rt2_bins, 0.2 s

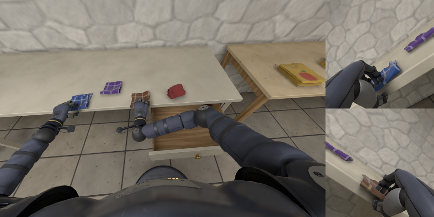R 542 103 799, 72 0 -69, 69 0 72, 22, tips 15 29 124, 21 67 125, 4 67 125, -13 63 122, -27 65 109. L 548 492 801, 63 0 -77, -77 0 -63, 28, tips 15 -26 124, 21 -69 126, 4 -70 125, -12 -65 122, -28 -67 109. Base. Head -5 55. Camera 122 -6 1354, 57 -5 -82, -9 -100 0

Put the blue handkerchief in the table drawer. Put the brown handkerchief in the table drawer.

0 127 127 128 126 115 128 215 128 130 128 129 125 128 128 124 128 128 128 128 128 127 128 126 128 128 129 113 128 200 128 125 129 128 132 128 128 132 129 128 128 128 128 128 128 128 128 128 128 128
